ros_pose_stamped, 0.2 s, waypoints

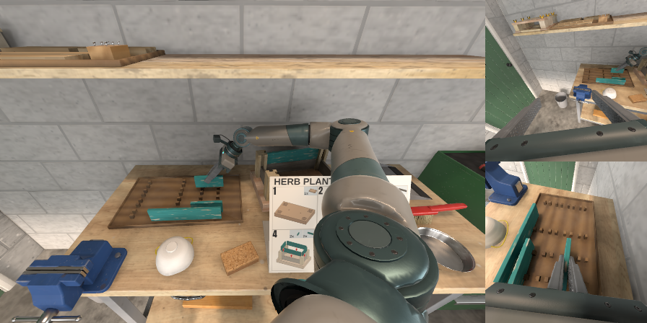R 629 -426 966, 44 43 -79, 70 -72 0, 11. L 332 328 1397, 76 -34 -55, -42 -91 -2, 128. Base. Head -49 35. Camera 112 -67 1489, 54 -61 -58, -75 -66 0
right_pose: {position: {x: 0.6286, y: -0.4264, z: 0.9661}, orientation: {x: -0.876, y: -0.356, z: -0.302, w: 0.121}}
right_gripper: {position: 0.0108}
left_pose: {position: {x: 0.3320, y: 0.3277, z: 1.3968}, orientation: {x: 0.859, y: -0.195, z: 0.464, w: 0.094}}
left_gripper: {position: 0.1280}
base: {forward: 0.0000, left: 0.0000, turn_left: 0.000}
head: {pan: -0.849, tilt: 0.611}

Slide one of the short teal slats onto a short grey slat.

right_pose: {position: {x: 0.6124, y: -0.4301, z: 1.0141}, orientation: {x: -0.900, y: -0.292, z: -0.309, w: 0.100}}
right_gripper: {position: 0.0001}
left_pose: {position: {x: 0.3318, y: 0.3278, z: 1.3968}, orientation: {x: 0.859, y: -0.194, z: 0.464, w: 0.094}}
base: {forward: 0.0000, left: -0.0001, turn_left: 0.000}
head: {pan: -0.847, tilt: 0.611}
